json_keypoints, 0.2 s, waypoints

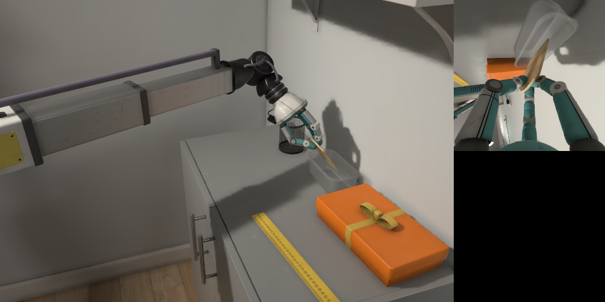R 234 -922 934, -52 -48 -71, 1 -83 56, 0, tips 0 -11 145, 5 3 146, -5 3 145. Camera -597 -445 1430, 84 -24 -48, -29 -96 -3
{"arm": {"points": [295.8, -864.6, 1018.6, 233.5, -914.1, 928.2, 233.8, -930.7, 939.3], "thumb": [0.0, -11.2, 145.1], "index": [5.0, 3.3, 145.5], "middle": [-5.2, 2.9, 145.3]}}

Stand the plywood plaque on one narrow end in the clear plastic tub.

{"arm": {"points": [295.5, -883.3, 1012.5, 233.3, -914.9, 913.2, 233.8, -947.1, 929.7], "thumb": [0.0, 6.3, 134.3], "index": [-18.1, -10.5, 126.7], "middle": [17.7, -10.3, 126.5]}}
